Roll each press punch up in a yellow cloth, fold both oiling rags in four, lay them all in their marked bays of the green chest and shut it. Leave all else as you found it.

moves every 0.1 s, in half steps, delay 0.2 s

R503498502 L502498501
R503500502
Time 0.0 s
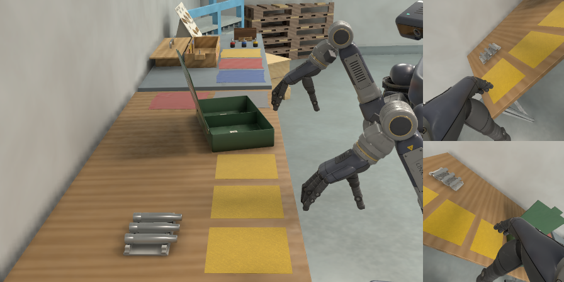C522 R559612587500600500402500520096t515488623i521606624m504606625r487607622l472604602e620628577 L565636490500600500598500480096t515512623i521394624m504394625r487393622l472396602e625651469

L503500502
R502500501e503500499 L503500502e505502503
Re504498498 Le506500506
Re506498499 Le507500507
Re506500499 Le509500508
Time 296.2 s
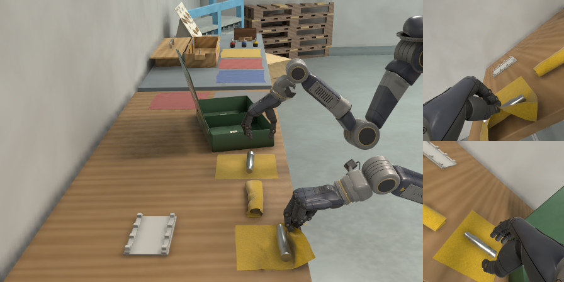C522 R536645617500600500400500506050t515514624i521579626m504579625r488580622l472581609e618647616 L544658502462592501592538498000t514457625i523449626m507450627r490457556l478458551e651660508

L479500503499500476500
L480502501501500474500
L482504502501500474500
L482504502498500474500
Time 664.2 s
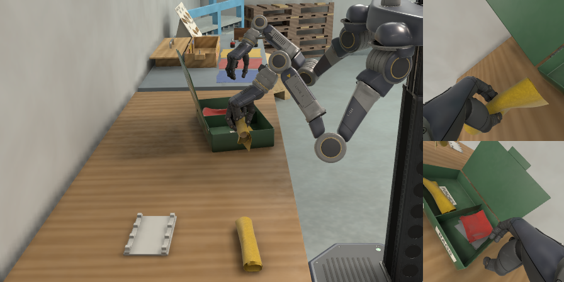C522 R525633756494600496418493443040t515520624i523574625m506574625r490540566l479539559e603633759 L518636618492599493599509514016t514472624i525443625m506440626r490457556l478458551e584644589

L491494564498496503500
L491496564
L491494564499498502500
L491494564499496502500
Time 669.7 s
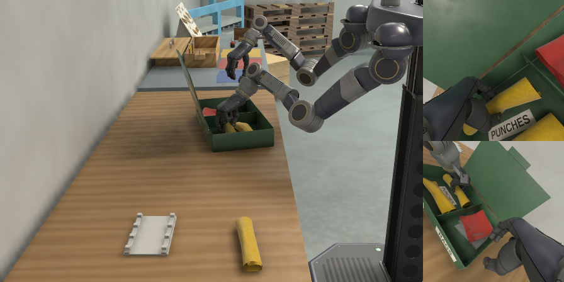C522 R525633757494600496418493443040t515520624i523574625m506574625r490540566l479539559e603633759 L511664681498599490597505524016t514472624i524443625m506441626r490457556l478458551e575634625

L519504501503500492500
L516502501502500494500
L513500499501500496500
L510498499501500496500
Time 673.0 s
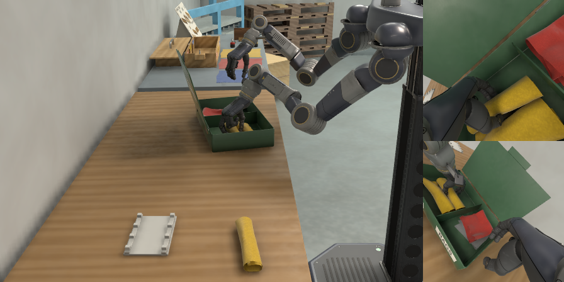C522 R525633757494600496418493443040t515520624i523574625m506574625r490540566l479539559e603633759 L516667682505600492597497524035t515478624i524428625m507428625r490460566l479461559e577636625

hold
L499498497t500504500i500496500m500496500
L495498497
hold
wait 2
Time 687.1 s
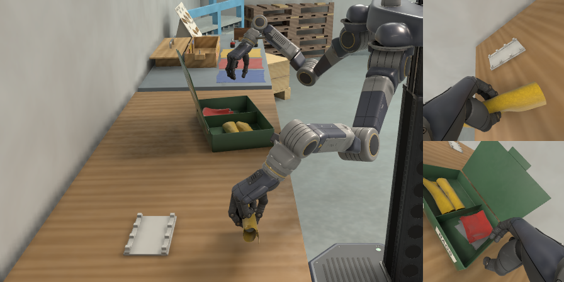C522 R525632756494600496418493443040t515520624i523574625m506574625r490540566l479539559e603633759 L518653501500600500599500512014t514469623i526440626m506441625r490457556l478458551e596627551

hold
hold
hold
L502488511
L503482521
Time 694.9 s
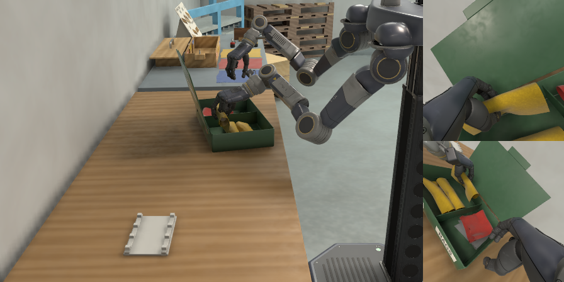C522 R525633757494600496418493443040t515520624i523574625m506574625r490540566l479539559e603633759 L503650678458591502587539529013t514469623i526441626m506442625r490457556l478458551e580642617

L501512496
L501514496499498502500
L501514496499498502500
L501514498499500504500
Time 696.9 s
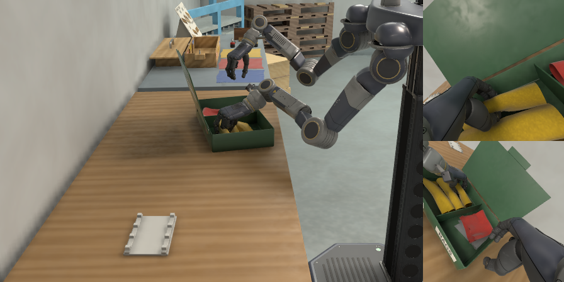C522 R525633757494600496418493443040t515520624i523574625m506574625r490540566l479539559e603633759 L505666678464593504589533531012t514469623i526441626m506442625r490457556l478458551e584646617

hold
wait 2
L503496499501500498500
L503496499502500497500
L502498497502500494500
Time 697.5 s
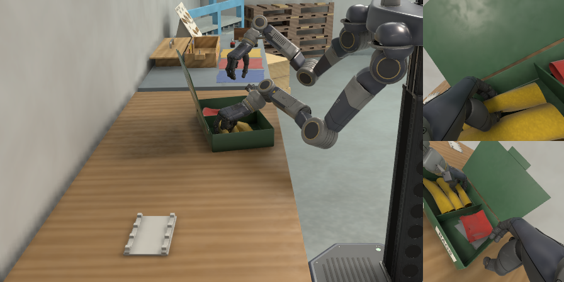C522 R525633757494600496418493443040t515520624i523574625m506574625r490540566l479539559e603633759 L505666678465594504589532531012t514469623i526441626m506442625r490457556l478458551e584645617

L502498497501500491500
L501498498501500491500
L501496498503500492500
L501496498503500492500
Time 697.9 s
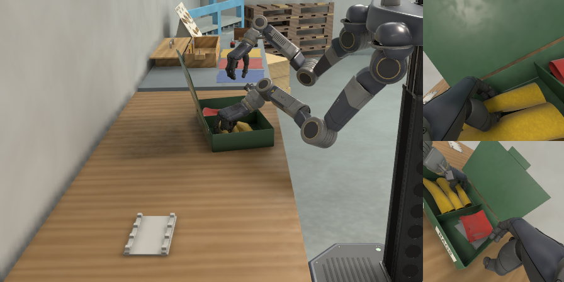C522 R525633757494600496418493443040t515520624i523574625m506574625r490540566l479539559e603633759 L505667678470595505591527531012t514468623i526441626m506442625r490457556l478458551e584645618

L502498497502500494500
L502498497501500496500
hold
L501494498501498498500
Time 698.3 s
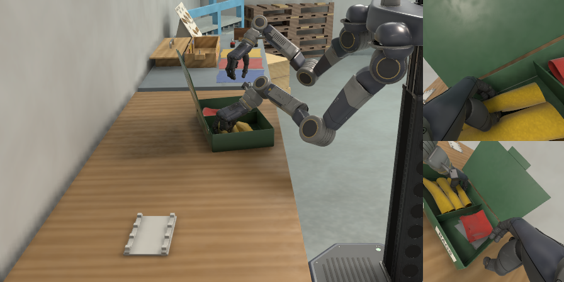C522 R525633757494600496418493443040t515520624i523574625m506574625r490540566l479539559e603633759 L505667678475597506592521532012t514468623i526441626m506442625r490457556l478458551e583644618

hold
hold
L504496498
L504498498t505469488
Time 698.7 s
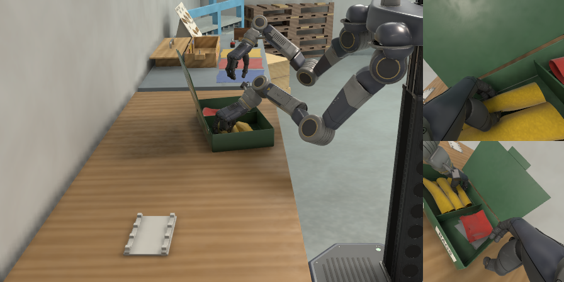C522 R525633757494600496418493443040t515520624i523574625m506574625r490540566l479539559e603633759 L505667678476597506592520533012t514468623i526441626m506442625r490457556l478458551e582644618

Lt504476492i496513495m500510495r500501502l500501501
Lt502491498i498503498m500501498r500502505l501502505
Lt501502501i500495499m500494500r500504507l500501506
Lt501503501i499495499m500494500r500502507l501502507
Lt501503501i498496500m500495501
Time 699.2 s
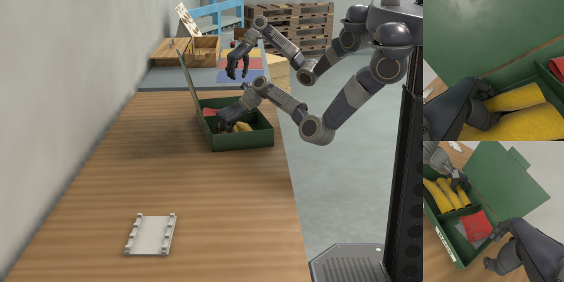C522 R525633757494600496418493443040t515520624i523574625m506574625r490540566l479539559e603633759 L505668678476597506592521533015t514469624i525438626m507439625r490458559l478460554e583644618

Lt502501500m500498500r500499503
Ll500500501
Lt502498500m500502499r500500501
Li500503500m500503499
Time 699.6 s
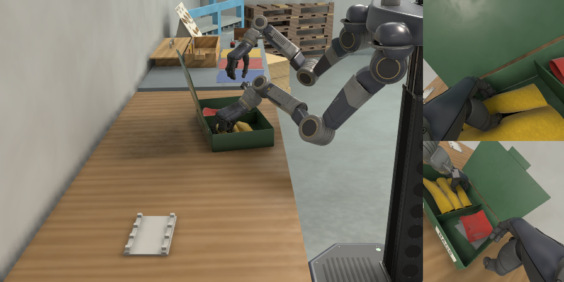C522 R525633757494600496418493443040t515520624i523574625m506574625r490540566l479539559e603633759 L505667678476597506592520533028t515474625i523432626m507431626r490460565l479461559e583644618

Lt501497499i500503499
Lt501501499i500499499m499500499
Lt501502499i500497499m499498499
Lt501502499
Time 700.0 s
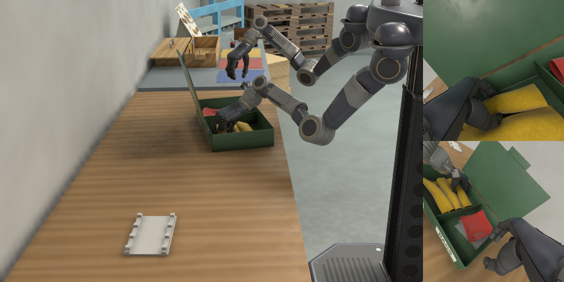C522 R525633757494600496418493443040t515520624i523574625m506574625r490540566l479539559e603633759 L505667678476597506592520533028t515475625i523432625m506432626r490460566l479461560e583644618

Lt500503500m500498499
Lm500499500
hold
Lt500497500
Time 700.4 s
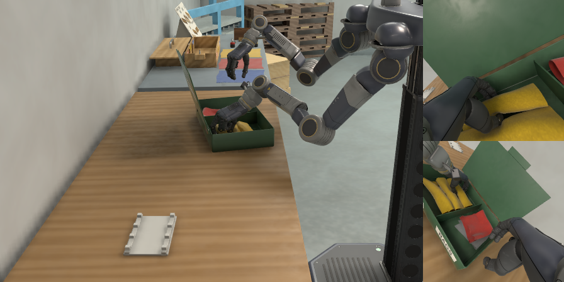C522 R525633757494600496418493443040t515520624i523574625m506574625r490540566l479539559e603633759 L505667678476597507592520533032t516477624i523430625m506430625r490460566l479461560e583644618

Lt500493499i500502500m500503500r500500498l500499498
Lt500489498i500504500m500504499r500500497l501500497
Lt500492498r500500497l501499497
Lt500493499m500504499r500500497l501499497
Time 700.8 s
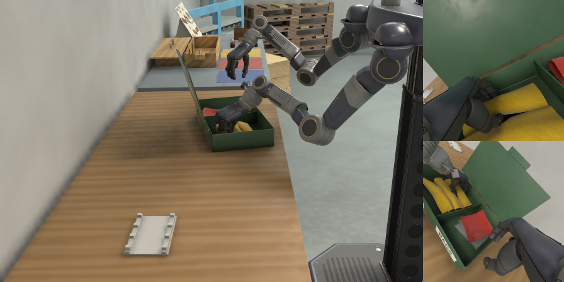C522 R525633757494600496418493443040t515520624i523574625m506574625r490540566l479539559e603633759 L505667678476597506592520533028t516474624i523431625m506431625r490460565l478461559e583644618

Li500503499r500500497
Lt500495499i500502499m500503499r500500497l500500498
Lt500496500m500502500r500499497l500500498
Lt500497500i500501500r500499499
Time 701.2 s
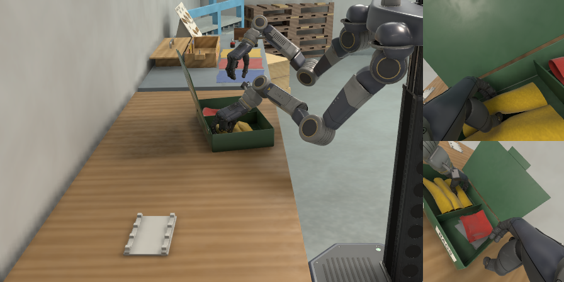C522 R525633757494600496418493443040t515520624i523574625m506574625r490540566l479539559e603633759 L505667678476597506592521533027t515473624i524432625m506431625r490460561l479460555e583644618

Lt500498500l500500501
Lr500500502
Lr500500503l500500502
Ll500501502
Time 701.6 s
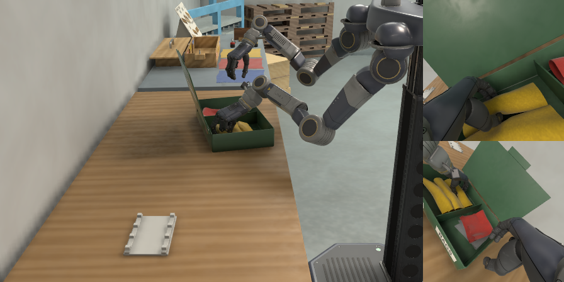C522 R525633757494600496418493443040t515520624i523574625m506574625r490540566l479539559e603633759 L505667678476597506592521533027t515474625i524432625m506431625r490459560l479460554e583644618

Lt500498500r500500502l501501502
Lr500500502
Ll500500501
Ll500500501
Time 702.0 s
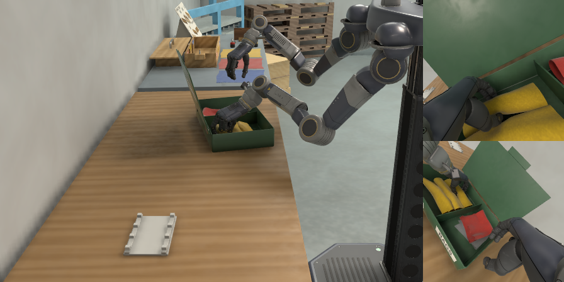C522 R525633757494600496418493443040t515520624i523574625m506574625r490540566l479539559e603633759 L505667678476597506592521533028t515474625i524432625m506432625r490459564l479461557e583644618

Lr500500501
hold
Ll500500501
hold
Lt500498499
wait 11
L501492498
L501484498
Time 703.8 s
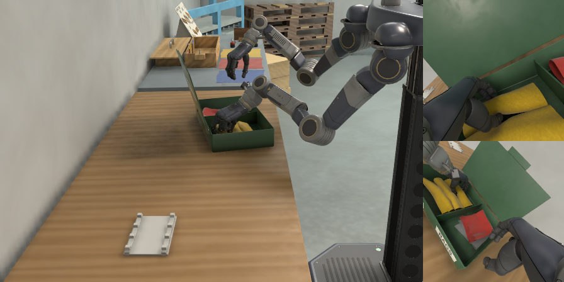C522 R525633757494600496418493443040t515520624i523574625m506574625r490540566l479539559e603633759 L505667678476597506592521533028t515475624i524432625m506432625r490459565l478461559e583644618

L503476499
L504472498
L507468497498502499500e486488500
L510464499
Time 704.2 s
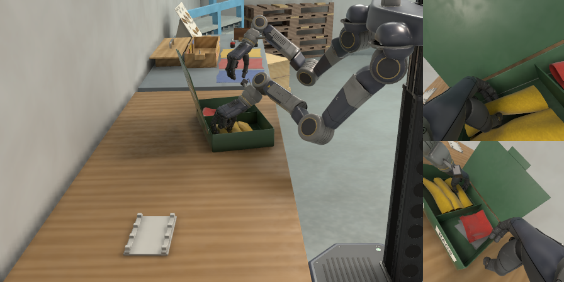C522 R525633757494600496418493443040t515520624i523574625m506574625r490540566l479539559e603633759 L505663679476597506592521533025t515473624i524433625m506433625r490459565l478461559e582643619

L512462501498502496500
L513464502499502494500t500504500i500497500m501497500r500500502l500500501
L513464502498502496500
L514464500498502496500
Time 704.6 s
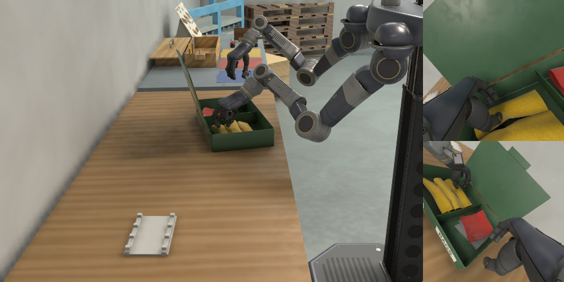C522 R525633757494600496418493443040t515520624i523574625m506574625r490540566l479539559e603633759 L507655679479598506593519531026t515473624i524432625m506432625r490459565l478461559e579640620

L514466500498500496500m500499500
L513466499498500496500
L512470501498502496500
L512474501498502496500
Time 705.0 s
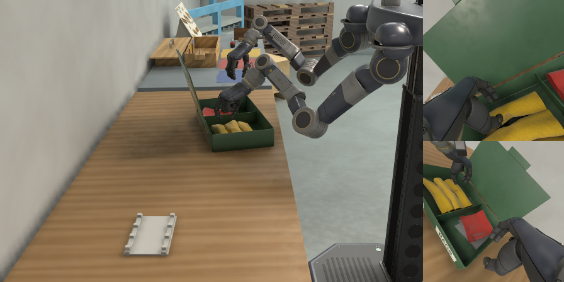C522 R525633757494600496418493443040t515520624i523574625m506574625r490540566l479539559e603633759 L510648679481598504594517530032t515476624i524430625m507430625r490459566l478461560e577637622

L510480499
L508482498499500497500
L506486499
L503490499
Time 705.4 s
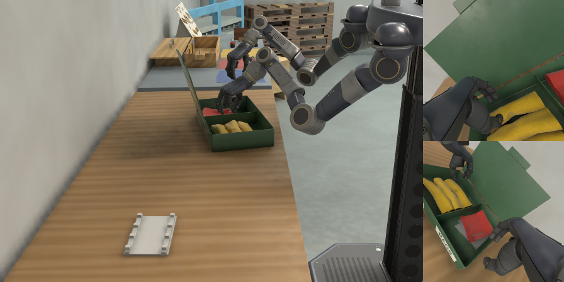C522 R525633757494600496418493443040t515520624i523574625m506574625r490540566l479539559e603633759 L512643680484599503595515529032t515476624i524430625m507430625r490459566l478461560e575635623

L504496498
hold
hold
hold
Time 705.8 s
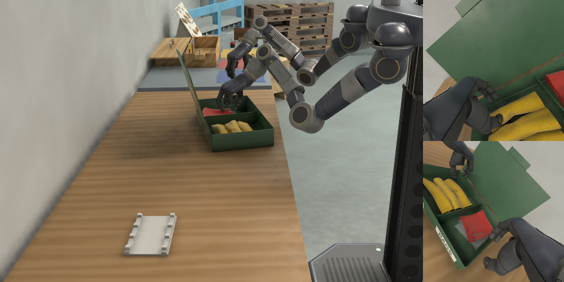C522 R525633757494600496418493443040t515520624i523574625m506574625r490540566l479539559e603633759 L512642680484599503595514529032t515476624i524430625m507430625r490459566l478461560e575635624

L501498498
R502498497 L502498497
R498492492499502502500 L508496488498502499500
R496484485499504502500 L514494478
R493474478499504502500 L521490466497504501500
R490468472501506503500 L528486454496504502500
R486462464501508503500e482484502 L535484444496504502500
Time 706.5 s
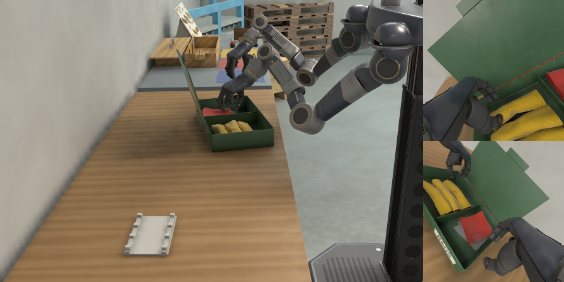C522 R524631755494600496417492445040t515520624i523574625m506574625r490540566l479539559e602632759 L514642677485599502595514528032t515476624i524430625m507430625r490459566l478461560e576636621

R482456459498508503500 L541482436494504501500e509518458
R480450455498510503500 L542482430493506500500
R479446452498512503500 L543484425493506500500
R478444449499512504500 L541490424
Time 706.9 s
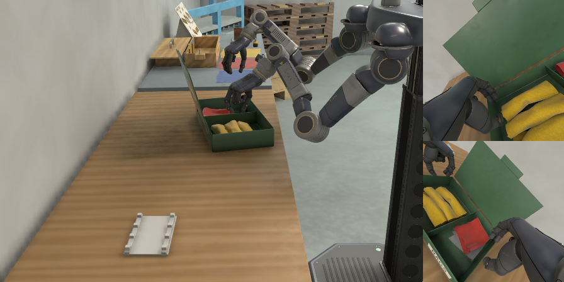C522 R520622747491600495414490449040t515520624i523574625m506574625r490540566l479539559e597628759 L522638664483599499596517524032t515476624i524430625m507430625r490459566l478461560e579641612

R478446449499510504500 L540496423
R479446452498510503500 L536504421498498499500
R479446452497512505500 L533508419498496499500
R477448451498512506500 L532512420498496499500
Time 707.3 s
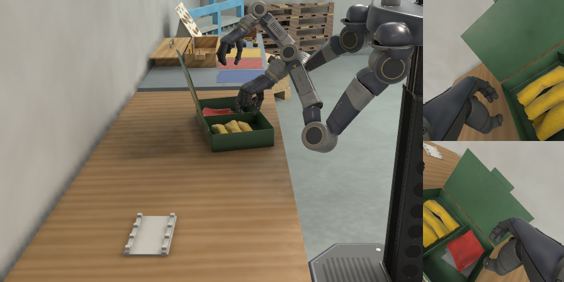C522 R515610737489599495411488457040t515520624i523574625m506574625r490540566l479539559e589622757 L530636648483598497596517521032t515476624i524430625m507430625r490459566l478461560e586648603

R476450450499510504500 L531514422500496500500e552530462
R471452449498510503500 L530514419500494500500e557528466
R468456447498510503500 L530514419498494499500
R465462448499510502500 L531514422498496499500
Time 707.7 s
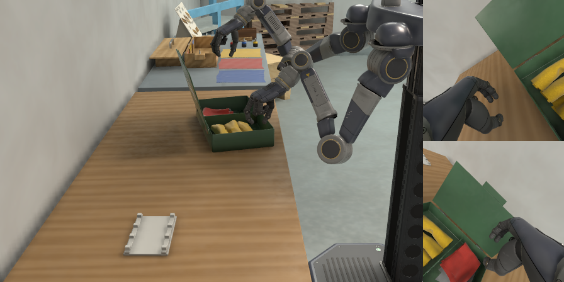C522 R509599726485599495408484465040t515520624i523574625m506574625r490540566l479539559e581614753 L537639630483598497595517524032t515476624i524430625m507430625r490459566l478461560e598654595

R462466448501510503500 L531514422500496500500
R458468448501510503500 L529514421499494502500
R455472448500510500500 L530514419499494502500
R453476447500510500500e470454466 L532514420500494500500
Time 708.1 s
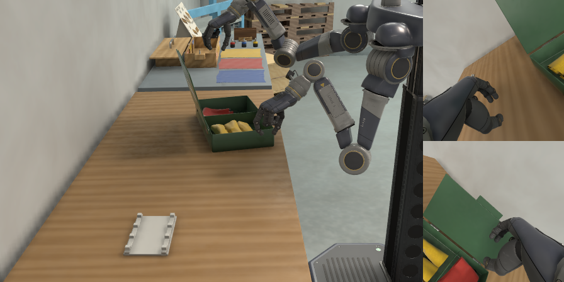C522 R500591715483598495405483472040t515520624i523574625m506574625r490540566l479539559e573606747 L543643613483599496595517528032t515476624i524430625m507430625r490459566l478461560e614660594

R453476447501510503500 L531516422
R451478451501510503500 L531516422500496500500
R450482457500510500500 L531514422500494500500
R448488466 L530512424
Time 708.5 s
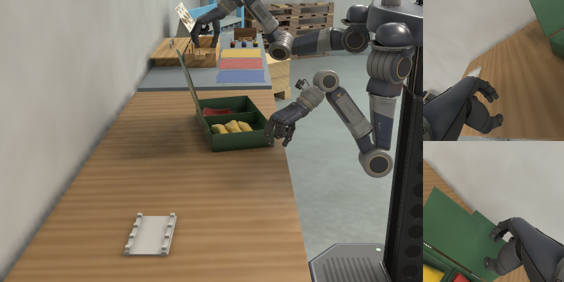C522 R490586704483599497404483480040t515520624i523574625m506574625r490540566l479539559e567596738 L549646595483599495594517531032t515476624i524430625m507430625r490459566l478461560e630662600

R448494473499502502500 L528512430497496501500
R452498485 L525512437497496501500
R458500491 L522510445500496500500
R465502495 L518508455500496500500
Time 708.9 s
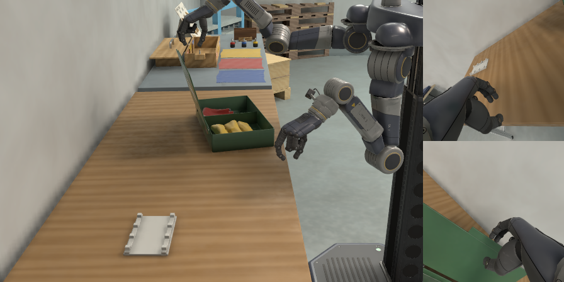C522 R478584696484599497403484483040t515520624i523574625m506574625r490540566l479539559e563588729 L555649579483598494592518534032t515476624i524430625m507430625r490459566l478461560e635662607

R472504496 L516506462
R481502497 L513504473500498500500
R487500498 L511502481
hold
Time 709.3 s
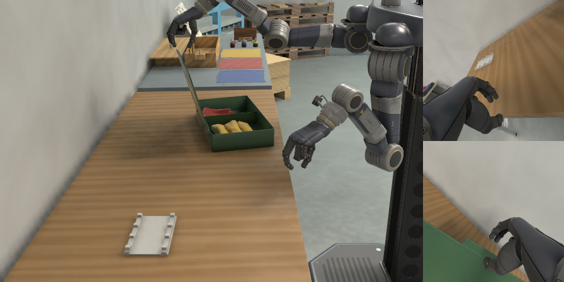C522 R470585695484599497403483483040t515520624i523574625m506574625r490540566l479539559e562584724 L559651569484598494592518536032t515476624i524430625m507430625r490459566l478461560e635662608

L502500497
hold
hold
hold
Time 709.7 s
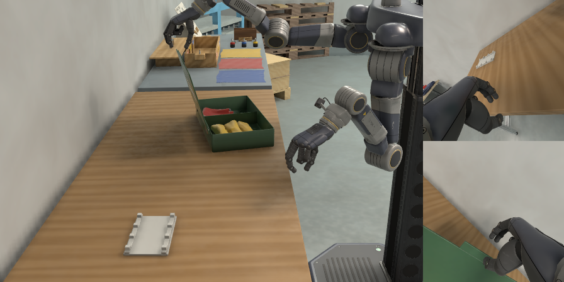C522 R468585695483599497403483483040t515520624i523574625m506574625r490540566l479539559e562584723 L560651567484598494592517536032t515476624i524430625m507430625r490459566l478461560e634662608

hold
L503500502
R503498502 L502500504
hold
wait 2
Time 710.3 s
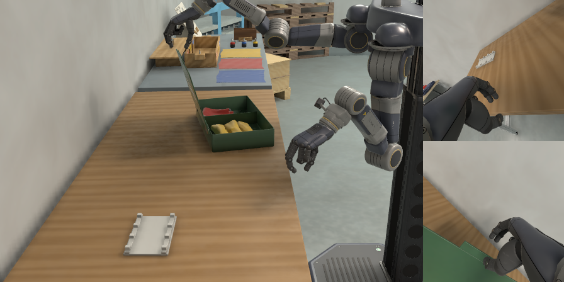C522 R468585695483599497403483483040t515520624i523574625m506574625r490540566l479539559e562584723 L560651568484598494592517536032t515476624i524430625m507430625r490459566l478461560e635662608

R504502501t500506500i500496500m500496500
R504506501
R504512501t500505500i500496500m500496500
R506516502t500504500i500496500m500496500
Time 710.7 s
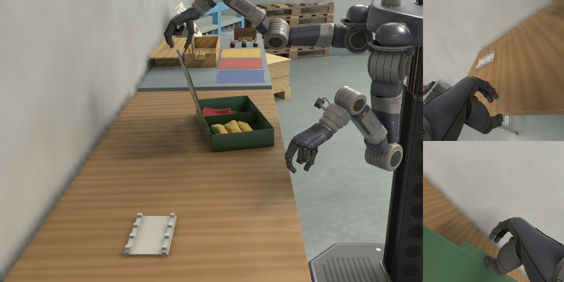C522 R469585695483599497403483483033t515524624i523571625m506571625r490540566l479539559e562584724 L560651568484598494592517536032t515476624i524430625m507430625r490459566l478461560e635662608

R506522502i500496500m500496500
R506524502t500499500i500499500m500499500
R506524502t501507498i500497499m500497499r500501499
R506522502t500501500i500498500m500498500r500501500
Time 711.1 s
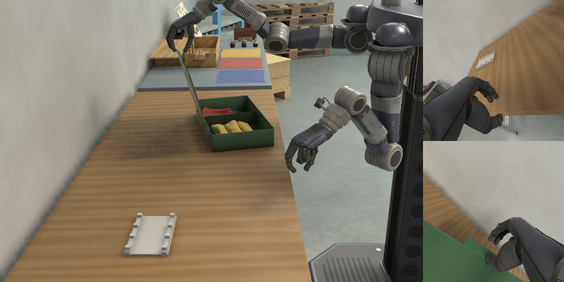C522 R469590695483599497403483483025t515527624i523567625m506567625r490540566l479539559e562589725 L560651568484598494592517536032t515476624i524430625m507430625r490459566l478461560e635662608

R507520500t501506499i500498500m500498500r500500499
R507518500t501511497i500495499m500495499r500500497l500500498
R506514502t500498500i500501500m500501500r500500501l500500501
R503512502i500501501m500501501l500500501
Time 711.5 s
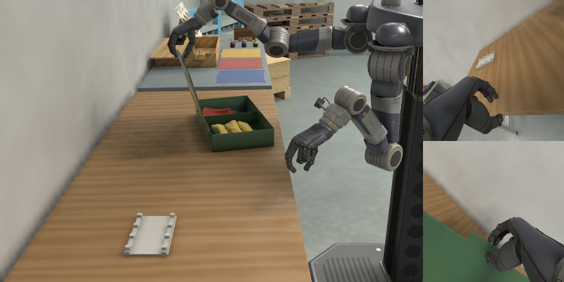C522 R470595695483598497403483483015t516534623i523564625m506564624r490540565l479539559e563594727 L560651568484598494592517536032t515476624i524430625m507430625r490459566l478461560e635662608

R504508501t499492502
R504506501
hold
hold
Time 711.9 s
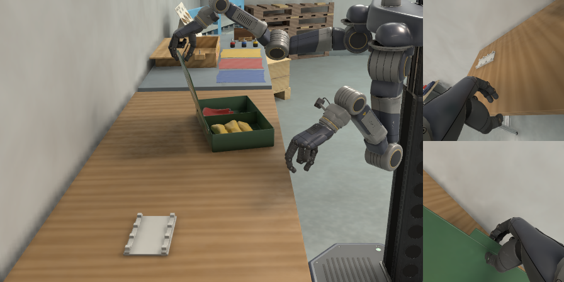C522 R471597695483599497403483483022t515528624i523565626m506565625r490540566l479539560e563596727 L560651568484598494592517536032t515476624i524430625m507430625r490459566l478461560e635662608

hold
R507496500
R513496502501500503500
R519494503
R524494504499500504500e507512519
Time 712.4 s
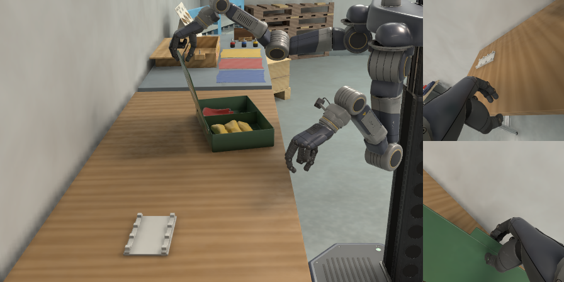C522 R472597696482598497403482483022t515528624i523565626m506565625r490540566l479539560e564597728 L560651568484598494592517536032t515476624i524430625m507430625r490459566l478461560e635662608

R527492506
R530492506499500504500
R533492505499500504500
R533492505499500504500
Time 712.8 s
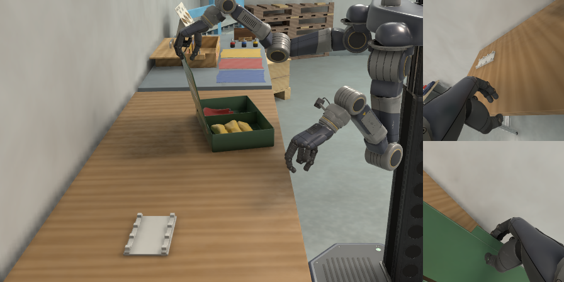C522 R476596696479598497404479483023t515528624i523566626m506566626r490540566l479539560e565600733 L560651568484598494592517536032t515476624i524430625m507430625r490459566l478461560e635662608

R532492507498500503500i501499499m500499499
R533494505498500503500
R533496505499500504500
R533496505499500504500
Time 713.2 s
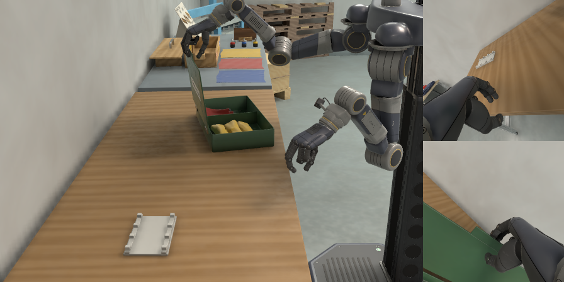C522 R483595698476597496404476484023t515528624i524565625m506565625r490540566l479539560e568604736 L560651568484598494592517536032t515476624i524430625m507430625r490459566l478461560e635662608

R533496505499500504500
R533498505499500504500i499500500
R531500504499500504500
R532500507499500504500
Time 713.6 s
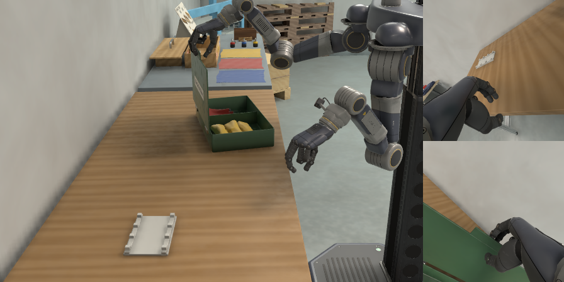C522 R490594699472596496405472484023t515528624i524565625m506565625r490540566l479539560e570609739 L560651568484598494592517536032t515476624i524430625m507430625r490459566l478461560e635662608

R533500505
R533500505499500504500e513514516
R531502504499500504500
R531504504498500503500
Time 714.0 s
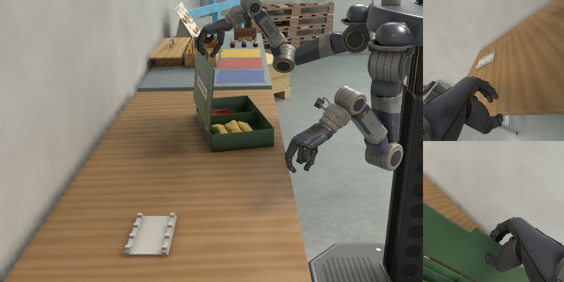C522 R496594700469595495406468484023t515528624i523565625m506565625r490540566l479539560e573613742 L560651568484598494592517536032t515476624i524430625m507430625r490459566l478461560e635662608

R530504506498500503500
R528504504499500504500
R526502505
R522502503501500503500
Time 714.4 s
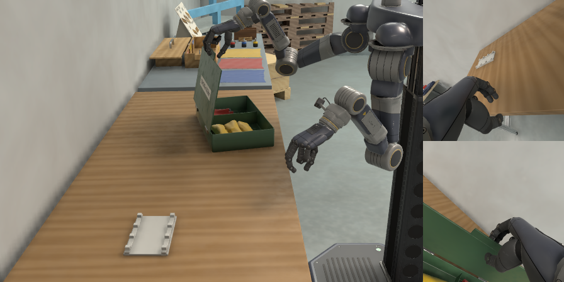C522 R502595701466594494408465485022t515528624i523565625m506565625r490540566l479539560e576617744 L560651568484598494592517536032t515476624i524430625m507430625r490459566l478461560e635662608

R518502502
R515504503499498502500
R513502502
R509500501
